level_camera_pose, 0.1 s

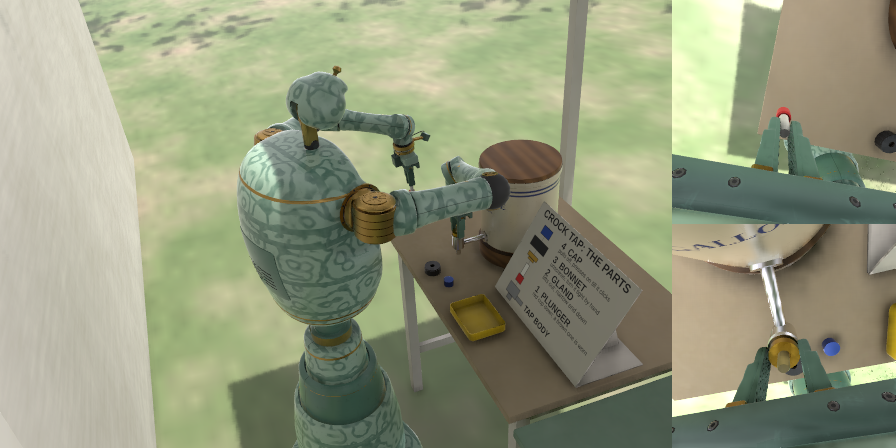R 215 1211 1657, 0 100 0, 29 0 -96, 32. L 97 1168 1905, 9 100 3, 29 0 -96, 11. Base. Camera 1341, -7 56 82, 99 13 0
R554803664500600500529500404032 L524792726509600503529500404011 B500500500

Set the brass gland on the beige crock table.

R554797664500600500529500404020 L524792726509600503529500404000
